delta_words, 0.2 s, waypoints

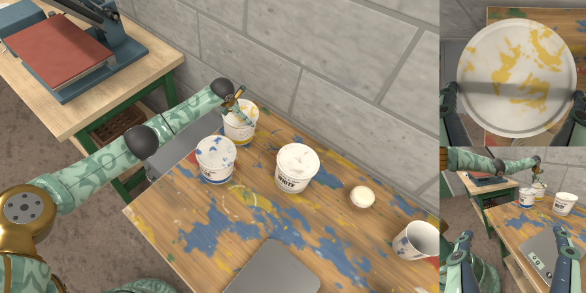R -17 559 -60, -22 25 94, 97 -7 24, 83, tips 0 -50 96, 0 49 97. L 40 692 593, 27 91 30, 70 3 -71, 83, tips 0 66 86, 0 -60 90. Camera 1684, -2 83 56, 100 2 0

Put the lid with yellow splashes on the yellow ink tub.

R right 0 L down 1 tipaway 0t500501499i500499499
